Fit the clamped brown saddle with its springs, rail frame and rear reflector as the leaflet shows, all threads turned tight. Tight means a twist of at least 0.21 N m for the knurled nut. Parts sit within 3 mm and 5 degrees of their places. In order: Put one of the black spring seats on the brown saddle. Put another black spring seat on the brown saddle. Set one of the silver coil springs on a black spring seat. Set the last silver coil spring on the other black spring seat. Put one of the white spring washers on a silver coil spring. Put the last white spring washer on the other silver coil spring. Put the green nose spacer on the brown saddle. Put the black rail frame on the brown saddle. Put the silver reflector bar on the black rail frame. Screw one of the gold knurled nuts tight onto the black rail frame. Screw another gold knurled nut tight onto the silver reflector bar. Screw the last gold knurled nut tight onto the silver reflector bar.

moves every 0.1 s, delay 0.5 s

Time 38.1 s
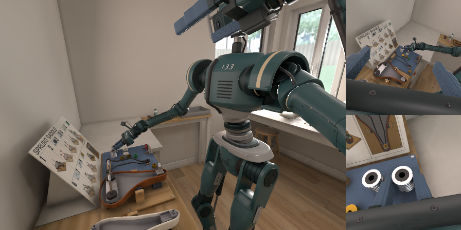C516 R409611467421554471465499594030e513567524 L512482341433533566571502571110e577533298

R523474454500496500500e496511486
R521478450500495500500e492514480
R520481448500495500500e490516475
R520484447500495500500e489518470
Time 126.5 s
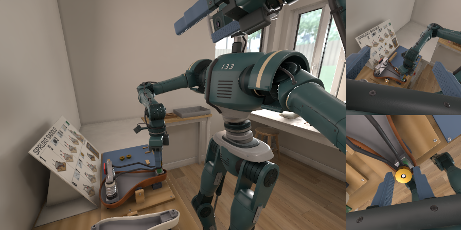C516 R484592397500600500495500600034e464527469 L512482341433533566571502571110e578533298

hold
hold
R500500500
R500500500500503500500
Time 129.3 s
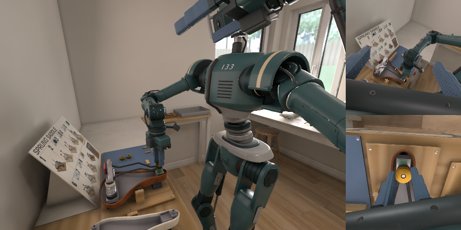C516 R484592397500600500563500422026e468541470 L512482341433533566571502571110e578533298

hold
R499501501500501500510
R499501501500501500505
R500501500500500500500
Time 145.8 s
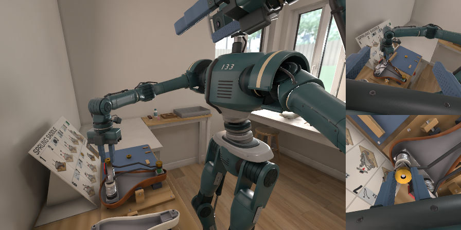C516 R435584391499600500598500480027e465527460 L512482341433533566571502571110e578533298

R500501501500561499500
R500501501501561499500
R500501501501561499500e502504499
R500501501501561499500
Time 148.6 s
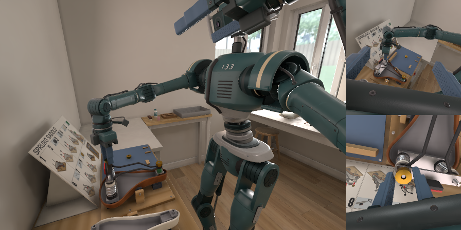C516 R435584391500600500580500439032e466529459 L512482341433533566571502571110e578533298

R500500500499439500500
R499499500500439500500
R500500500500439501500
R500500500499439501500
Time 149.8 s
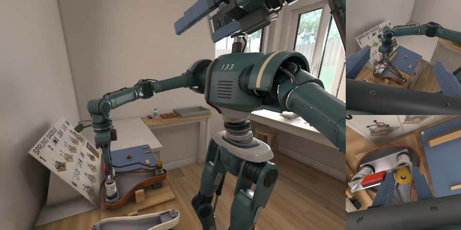C516 R435584391500600500462500593032e465524460 L512482341433533566571502571110e578533297

R500500500500520500483
R500500500500541499500e500499501
R500500500500554499500
R500501500501558499500
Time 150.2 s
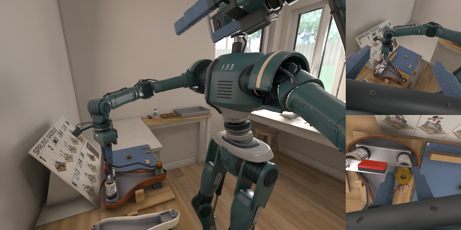C516 R435584391500600500431500573032e465524460 L512482341433533566571502571110e578533297

R500501500501561499500
R500501500501561500500
R500501500501561500500e500501500
R500501500501561499500
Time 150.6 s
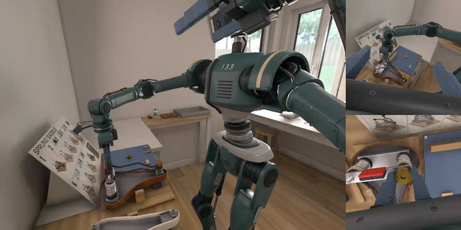C516 R435584391500600500462500593027e465524460 L512482341433533566571502571110e578533298

R500501500501561499500
R500501500501561499500
R500501500500561499500e500502499
R500501500500561499500
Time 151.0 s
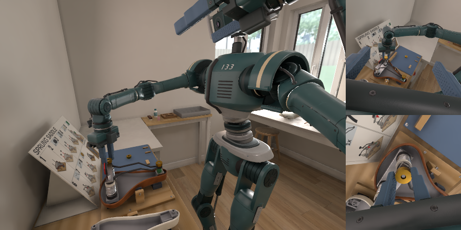C516 R435584391500600500546500589026e465525460 L512482341433533566571502571110e578533298

R500501500500561499500
R500501500501561499500
R500501500500561499500
R500501500500561499500e501503501
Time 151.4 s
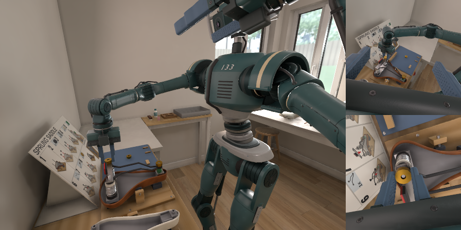C516 R435584391500600500598500522026e465527460 L512482341433533566571502571110e578533297

R500501500500561499500
R500501501500561499500
R500501501500561499500
R500501501501561499500e502504501
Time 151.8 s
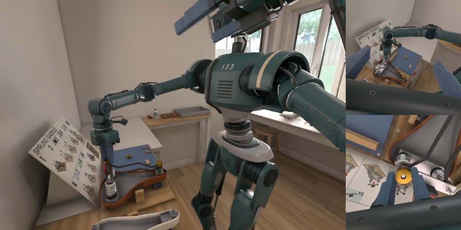C516 R435584391500600500580501440026e465528459 L512482341433533566571502571110e578533298

R500501501501561499500
R500501501501561499500
R500501501501561499500
R500501501501560499500e501504498
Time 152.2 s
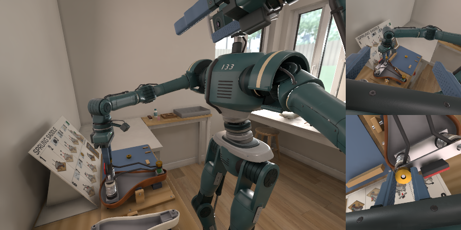C516 R435584391500600500505500400026e466530459 L512482341433533566571502571110e578533298

R500501501501557499500
R500502501501550499500
R500501501501532499500
R500501501501510499510
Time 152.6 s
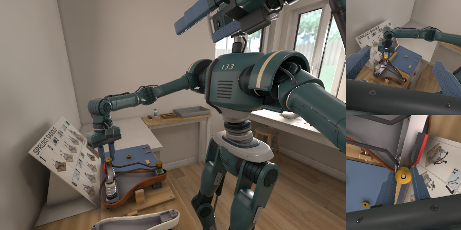C516 R435584391500600499427499431026e467532459 L512482341433532566571502571110e578533298

R500501501500482499505
R500501501500460499500
R500500500500447500500e498492502
R500499499499442501500
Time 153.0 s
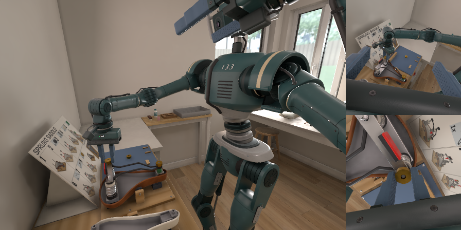C516 R435584390499600499400499500026e467534459 L512482341433532566571502571110e578533297

R500499499499440501500
R500500500499439500500
R500500500500439500500e498493500
R500500500499439500500
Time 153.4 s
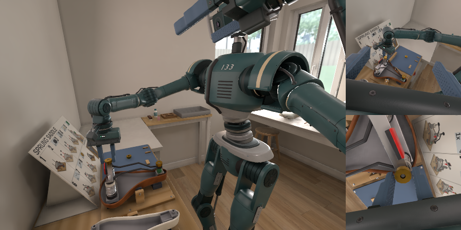C516 R435585391500600500405500468031e467534459 L512482341433533566571502571110e578533298

R500499500499439500500
R500500500499439500500
R500500500499439501500e498494501
R500500500499439501500
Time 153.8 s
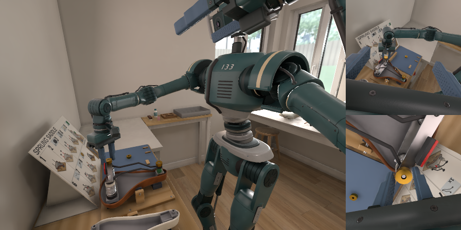C516 R435585391500600500462500407031e467532459 L512482341433533566571502571110e578533298

R500499500500439501500
R500500500500439501500
R500500499500439500500e499493498
R500500500499439500500
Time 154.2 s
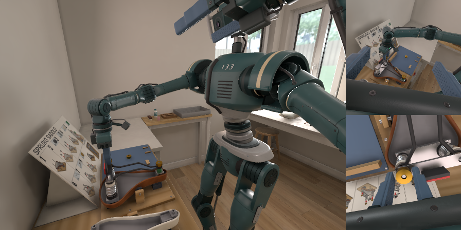C516 R435585391501600500536500407031e466530459 L512482341433533566571502571110e578533297

R499500500499439501500
R500500500499439501500
R500500500500439501500
R500500500500439500500e499494498
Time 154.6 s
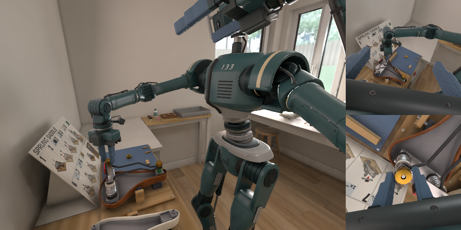C516 R435585391500600500598500478031e465528460 L512482341433533566571502571110e578533298

R500500500500439500500
R500499500499439500500
R500500500499439501500
R500500500499439501500
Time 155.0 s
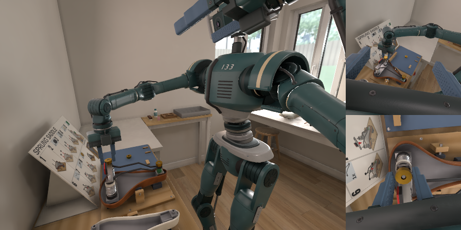C516 R435585391500600500585500552031e465526460 L512482341433533566571502571110e578533298

R500500500499443501500e499497501
R500500500499451500500
R500500500500469500500
hold
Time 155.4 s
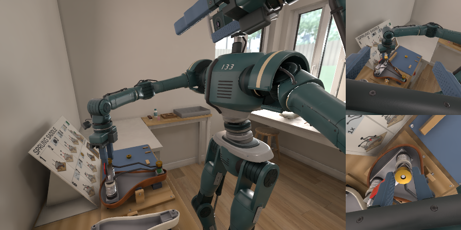C516 R435585391500600500516499599031e465524459 L512482341433533566571502571110e578533298

R500500500500498500500
hold
R500500500
R500500500500504500484
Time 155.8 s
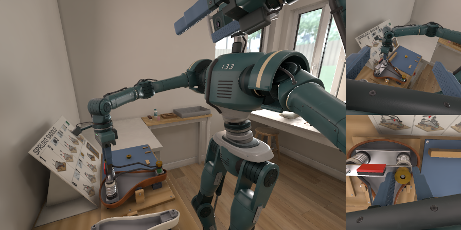C516 R435585391500600500440500580031e464524460 L512482341433533566571502571110e578533298

R500500499500520500500
R500500500501539500500
R500500500501553500500e500500499
R500500500501559499500
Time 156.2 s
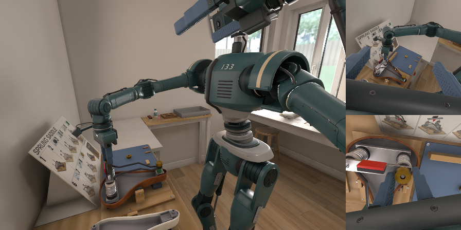C516 R435585391500600500432500573031e464524460 L512482341433533566571502571110e578533298

R500500500501560499500
R500500500501561499500
R500500500501562500500e500501499
R500500500501561500500
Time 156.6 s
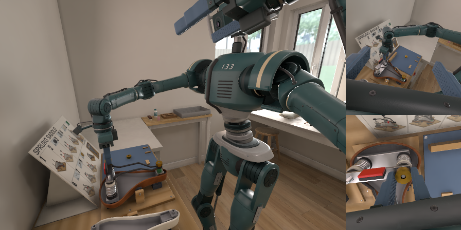C516 R435585391500600500454500589027e465524460 L512482341433533566571502571110e578533298

R500500500501561499500
R500500500501561499500
R500500500501561499500e501501498
R500500500501561499500
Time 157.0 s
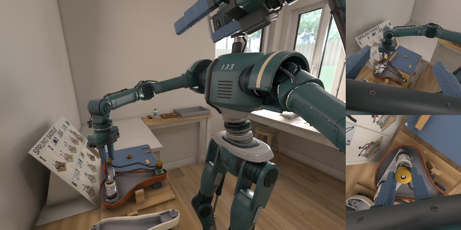C516 R435585391500600500547500588027e465525460 L512482341433533566571502571110e578533297

R500500500500561498500
R500500500500561498500
R500501500500562499500e500502499
R500501500501562499500
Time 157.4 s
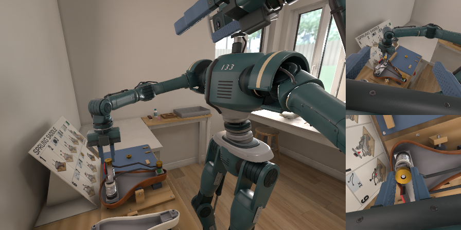C516 R435585391499600500595501532027e465527460 L512482341433533566571502571110e578533297

R500501500500561499500
R500501500500561499500
R500501500500561499500
R500501500500561499500e501504499
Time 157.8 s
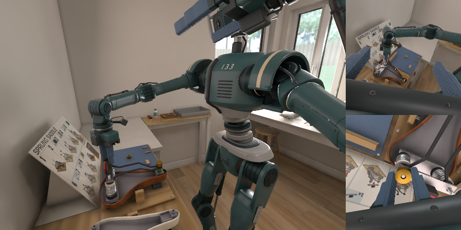C516 R435585391500600500586500448027e466528460 L512482341433533566571502571110e578533298

R500501500501557499500
R500501500501550499500
R500501500501531500500
R500501500501512500510
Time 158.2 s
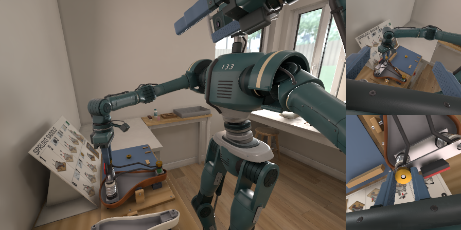C516 R435585391500600500504500400027e466530459 L512482341433533566571502571110e578533298

R500501500500502500505
hold
hold
hold
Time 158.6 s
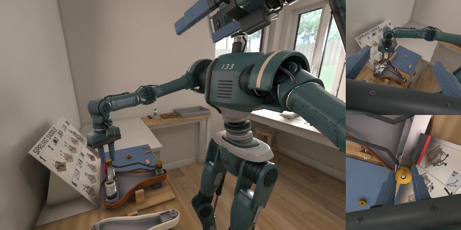C516 R435585391500600500434500425027e467531459 L512482341433533566571502571110e578533298

hold
R500500500500481500500
R500499500500461500500
R500499500500448500500e498493500
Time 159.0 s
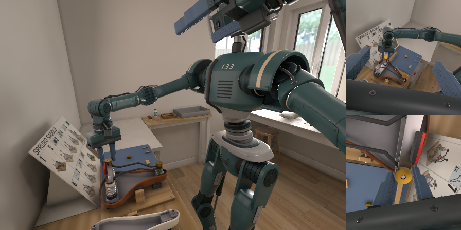C516 R435585391500600500431500428032e467532459 L512482341433533566571502571110e578533298

R500499500499444501500
R500500500499442501500
R500500500500442500500
R500500500500441500500e499494500
R500500500499441500500
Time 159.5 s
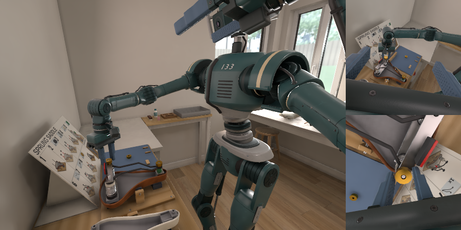C516 R435585391500600500460500408032e467532459 L512482341433533566571502571110e578533298

R500500500499442501500
R499500500499442501500
R499499500500442501500e499494501
R500500500500442500500
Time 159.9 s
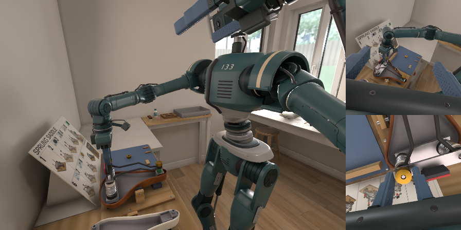C516 R435585391500600500541500409032e466530459 L512482341433533566571502571110e578533298

R500500500500442500500
R500500500499441500500
R500499500499441501500e498494501
R500499500499442501500
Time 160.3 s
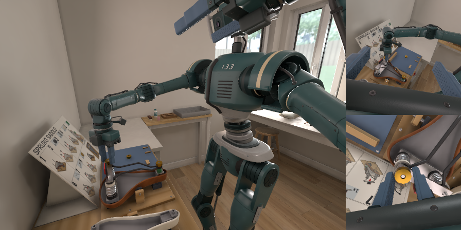C516 R435585391500600500595500469032e465528460 L512482341433533566571502571110e578533298

R500500500500442501500
R500500500500442500500
R500500500500445500500
R500500500499453500500e499496501
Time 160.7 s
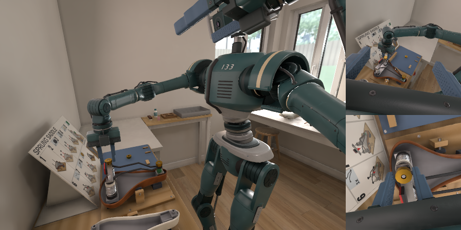C516 R435585391500600500587500549032e465526459 L512482341433533566571502571110e578533298

R500500500499470500500
R500499500500488500483
hold
hold
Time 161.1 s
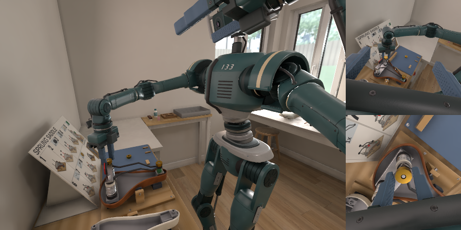C516 R435585391500600500523500597032e465525459 L512482341433533566571502571110e578533298

hold
R500500500500504500500
R500500500500520500500
R500500500500539500500
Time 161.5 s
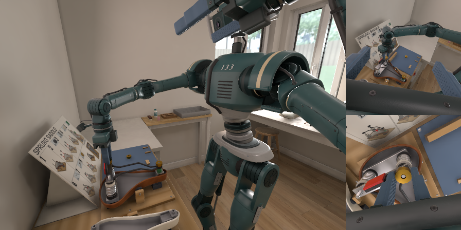C516 R435585391501600500487500599027e465524459 L512482341433533566571502571110e578533297

R500500500500552500500
R500500500501559500500
R500500500501561499500e501501500
R500501500501561499500
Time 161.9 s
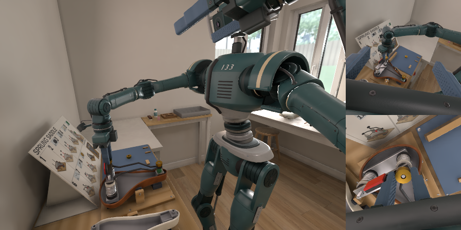C516 R435585391501600500492500600026e465524459 L512482341433533566571502571110e578533297

R500501500501561499500
R500501500501562499500
R500501500501561499500e501502499
R500501500501561498500
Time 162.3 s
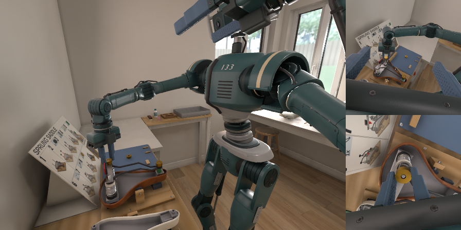C516 R435585391500600500553500585026e465526460 L512482341433533566571502571110e578533297

R500501500500562498500
R500501500500561499500
R500501500500561499500e500502499
R500501500500561499500
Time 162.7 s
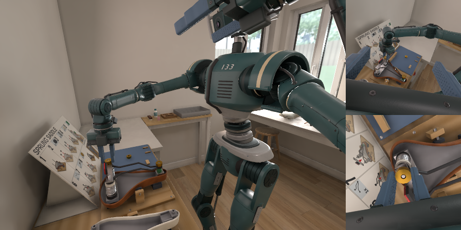C516 R435585391499600500600501503026e465527460 L512482341433533566571502571110e578533298

R500501500500562499500
R500501500500562499500
R500501500500561499500
R500501500501558499500e502503499
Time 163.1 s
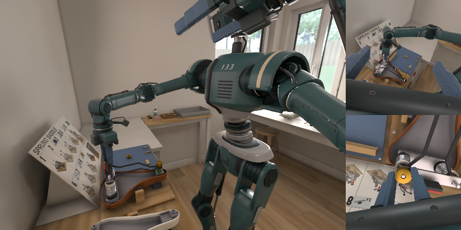C516 R435585391499600500567500426026e466528460 L512482341433533566571502571110e578533298

R500501500501546499500
R500501500501531499500
R500501501500517499500
R500501500500507500500
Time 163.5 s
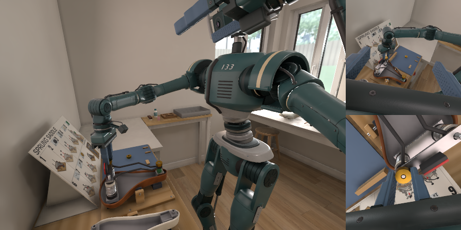C516 R435585391500600500486500401026e466530459 L512482341433533566571502571110e578533298

hold
hold
R500501500500501500510
R500501500500501500505
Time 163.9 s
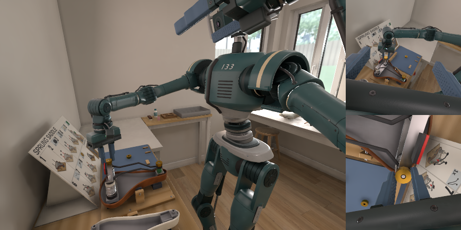C516 R435585391500600500434500425026e467531459 L512482341433533566571502571110e578533298

hold
hold
R500499500
R500495501
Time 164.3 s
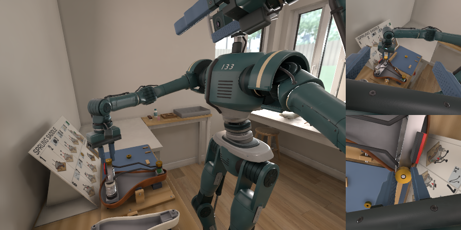C516 R435585391500600500432500426026e467531459 L512482341433533566571502571110e578533298

R500491504500498500500
R500489513500491500500
R501491525500481500500
R502498537500469500500
R502507545500460500509e497501546
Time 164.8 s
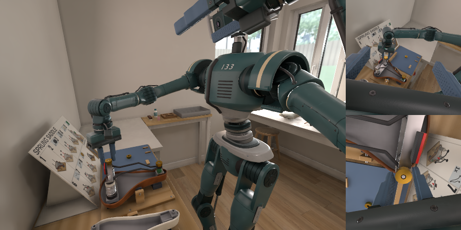C516 R435585391500600500432500427031e467532459 L512482341433533566571502571110e578533298

R502515548500455500500e500502548
R502519548500454500500e504503547
R503521546500455500500e507503544
R502522546500455500500
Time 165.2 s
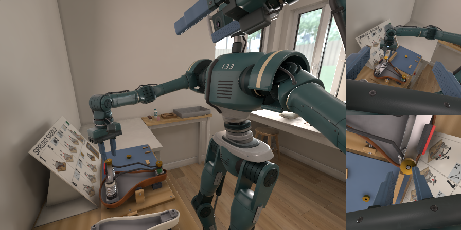C516 R435581396500600500442500419031e465531465 L512482341433532566571502571110e578533298

R502523546500454500500
R502523546500454501500
R502523545500454501500
R502522541500455500500
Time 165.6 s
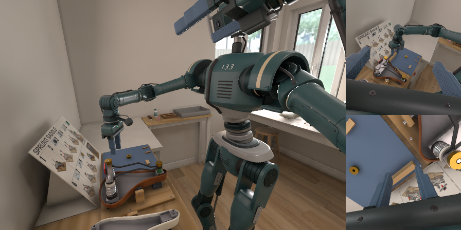C516 R436586415500600500499500400040e465532484 L512482341433533566571502571110e578533298

R501519534500454500500
R501515526500455500500e507495517
R501512521500463501500
R501509517500473500500
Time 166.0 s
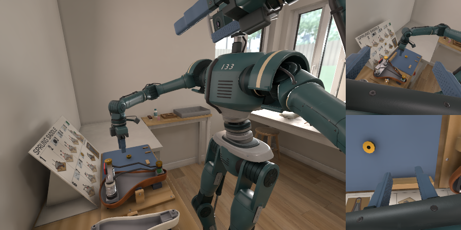C516 R436596434500600500560500420040e469533502 L512482341433533566571502571110e578533298

R501506510501485500500
hold
hold
hold
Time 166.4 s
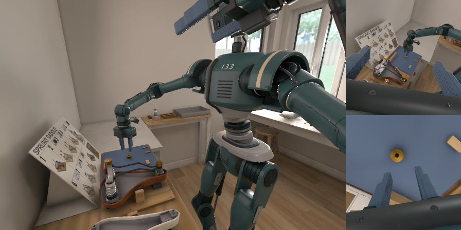C516 R437604449500600500596500472040e473532512 L512482341433533566571502571110e578533298

R500499500500499500500
R500499500500497500500
R500502500500494500500
R500508500500492500500
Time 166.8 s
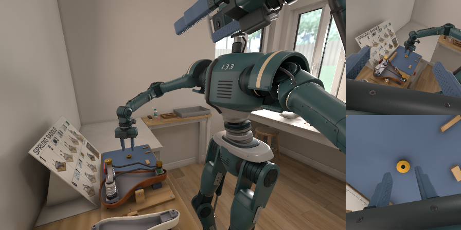C516 R437606453500600500600500497040e474532515 L512482341433533566571502571110e578533298

R500518500500494500500
R500525500500497500500
R500522500
R500514500
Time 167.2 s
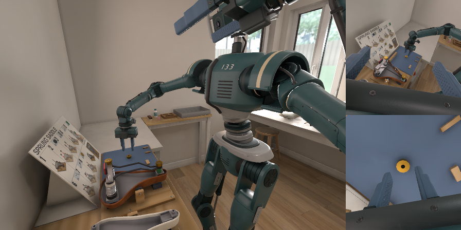C516 R437606453500600500600500499040e474531515 L512482341433533566571502571110e578533298

R500506500
hold
hold
R500500500500500500475
